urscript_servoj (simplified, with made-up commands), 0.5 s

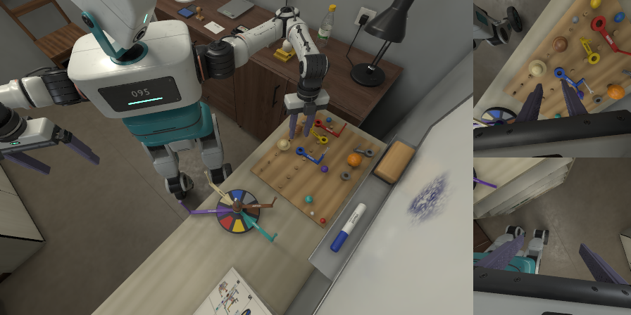R joints 127 61 -88 129 -54 105 -107, 283 -233 275, 0 0 -100, 0 -100 0, 128. L joints 95 124 -85 133 93 -88 6, 239 481 127, 19 -1 -98, 5 100 0, 43. Torso joints 370. Base. Camera 636 200 785, -47 5 -88, 19 98 -5
right: servoj([2.2156, 1.0685, -1.5320, 2.2468, -0.9344, 1.8265, -1.8722])
right: rq_move(0)
left: servoj([1.6654, 2.1662, -1.4817, 2.3141, 1.6286, -1.5349, 0.0999])
left: rq_move(169)
set_torso([0.370])
set_base([0.000, 0.000, 0.0000])

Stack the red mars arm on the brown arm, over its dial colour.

right: servoj([2.2206, 1.0650, -1.5287, 2.2386, -0.9277, 1.8333, -1.8730])
left: servoj([1.5507, 2.1918, -1.4574, 1.9306, 1.6238, -1.6999, 0.2244])
set_torso([0.367])
set_base([0.000, 0.000, 0.0001])
